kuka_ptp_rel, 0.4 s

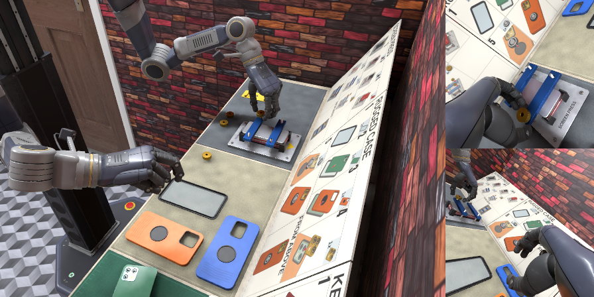R joints 55 -6 -33 116 57 -77 -61, 436 -139 143, 39 35 -85, 63 57 53, 37, tips 15 20 125, 24 73 125, 6 73 125, -10 40 66, -21 39 59. L joints 50 22 -37 95 35 -82 -33, 497 265 69, -1 0 -100, -89 45 0, 34, tips 15 -22 124, 23 -71 125, 6 -71 125, -10 -40 62, -22 -40 55. Torso joints 609. Base. Camera 755 -508 635, -34 67 -66, 90 42 -3

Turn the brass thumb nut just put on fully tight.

R: PTP_REL {A1 -0.02, A2 0.03, A3 -0.04, A4 -0.03, A5 -0.03, A6 0.05, A7 0.04}
R: GRIP(37.1)
L: PTP_REL {A1 -12.00, A2 -6.62, A3 -0.22, A4 6.98, A5 -38.07, A6 0.39, A7 53.38}
L: GRIP(34.3)
L: SET_ring({ring_x 0.1, ring_y -0.8, ring_z 2.8})
